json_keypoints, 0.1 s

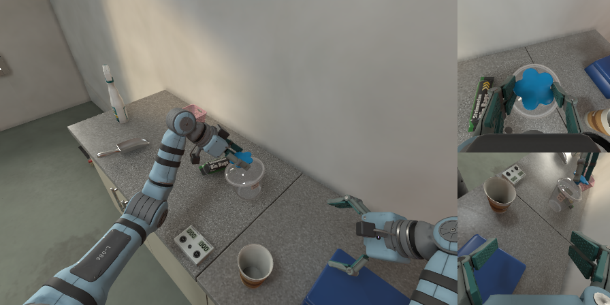R 566 -15 214, 3 66 -75, 75 48 45, 120. L 600 305 209, 61 -37 -71, -41 -91 12, 65. Camera 192 -27 707, 54 51 -67, 70 -71 3
{"right": {"points": [562.1, -93.9, 304.6, 513.3, -48.2, 182.8, 618.7, 18.7, 246.1]}, "left": {"points": [526.9, 349.3, 293.3, 582.4, 266.8, 213.7, 617.1, 344.2, 203.5]}}

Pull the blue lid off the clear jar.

{"right": {"points": [569.0, -98.7, 292.2, 518.7, -35.8, 179.0, 634.1, 13.0, 241.4]}, "left": {"points": [546.5, 305.0, 304.3, 599.9, 224.5, 224.6, 633.5, 287.3, 216.0]}}
